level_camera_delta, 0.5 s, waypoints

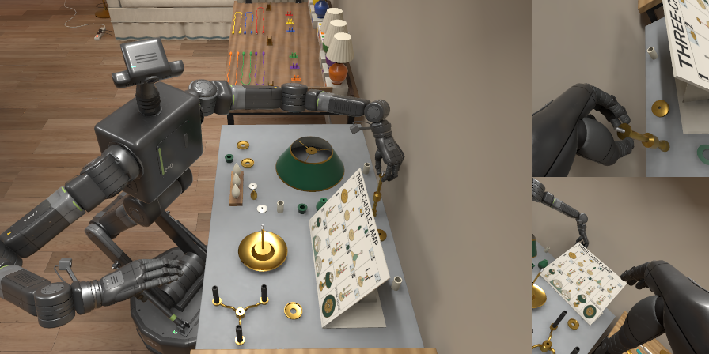R -251 856 553, 57 77 29, 68 -64 35, 96, tips 15 -12 123, 21 106 124, 4 106 125, -13 107 122, -28 104 102. L 397 994 1063, 0 100 0, -46 0 89, 18, tips 15 -29 124, 24 -62 125, 7 -62 125, -10 -40 66, -22 -39 59. Base. Camera 1197, 0 69 73, 100 0 0

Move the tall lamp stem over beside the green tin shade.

R500500500 L500485501500500500483t502477492i498512496m499510496r500500495l501499496 B500500500
